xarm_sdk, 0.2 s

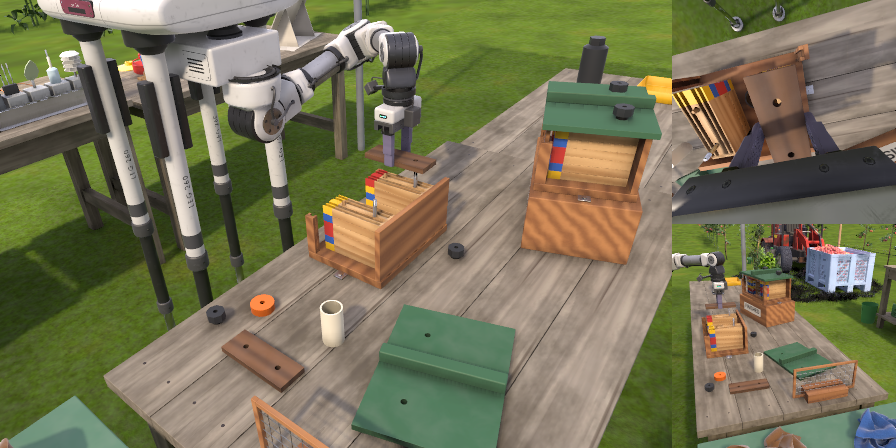R 556 113 189, 0 0 -100, -1 100 0, 55. Base. Camera 1127 -766 672, -55 64 -53, 77 63 -5
arm.set_servo_cartesian([555.6, 113.4, 189.2, -179.9, 0.1, -179.6])
arm.set_gripper_position(426)
base.move(0.0, 0.0, 0.0)

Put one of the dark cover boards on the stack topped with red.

arm.set_servo_cartesian([556.6, 113.6, 183.2, -179.9, 0.1, -180.1])
arm.set_gripper_position(342)
base.move(0.0, 0.1, 0.0)
